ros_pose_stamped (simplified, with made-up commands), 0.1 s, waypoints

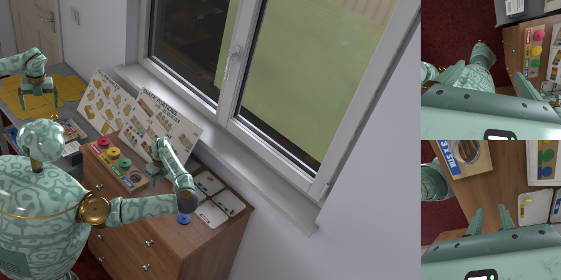R 421 -321 1052, -1 1 -100, 89 -46 -1, 34. L 339 175 1331, 0 0 -100, 61 -79 0, 110. Base. Camera -742 -743 2404, 74 15 -65, 32 -93 16
right_pose: {position: {x: 0.4213, y: -0.3207, z: 1.0521}, orientation: {x: -0.855, y: -0.519, z: 0.001, w: 0.004}}
right_gripper: {position: 0.0341}
left_pose: {position: {x: 0.3390, y: 0.1752, z: 1.3313}, orientation: {x: 0.947, y: 0.323, z: -0.001, w: 0.001}}
left_gripper: {position: 0.1100}
base: {forward: 0.0000, left: 0.0000, turn_left: 0.000}

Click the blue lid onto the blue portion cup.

right_pose: {position: {x: 0.3850, y: -0.4120, z: 1.0496}, orientation: {x: -0.855, y: -0.518, z: 0.005, w: 0.004}}
left_pose: {position: {x: 0.3396, y: 0.1748, z: 1.3311}, orientation: {x: 0.947, y: 0.321, z: -0.003, w: -0.003}}
base: {forward: -0.0002, left: 0.0000, turn_left: 0.000}
